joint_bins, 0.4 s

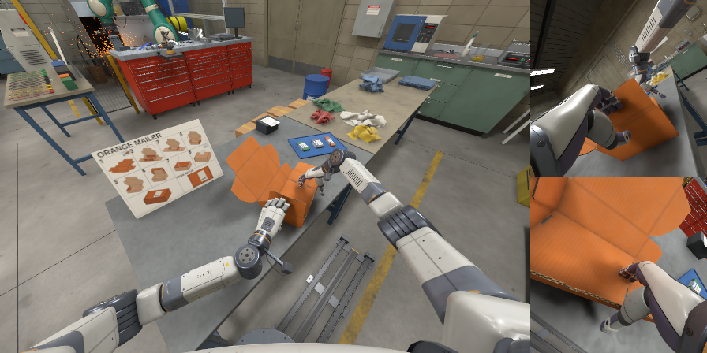R joints 52 25 -41 47 69 -68 -48, 671 -246 826, -12 -9 -99, 60 79 -14, 96, tips 15 -8 124, 21 104 125, 4 107 125, -13 105 122, -28 103 103. L joints 23 22 -71 106 -54 -42 82, 493 -85 903, 67 -37 -64, -56 31 -77, 47, tips 15 -16 124, 21 -78 126, 4 -78 125, -12 -78 122, -28 -80 109. Torso joints 744. Base. Head -2 45. Camera 129 -3 1459, 71 -3 -70, -4 -100 0

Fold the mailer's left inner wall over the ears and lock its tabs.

129 126 128 125 128 129 127 230 128 131 129 128 124 129 128 130 128 128 125 128 128 126 129 148 119 126 114 173 126 105 127 128 128 128 128 128 127 128 128 128 128 128 128 128 128 128 128 128 128 128 128 128
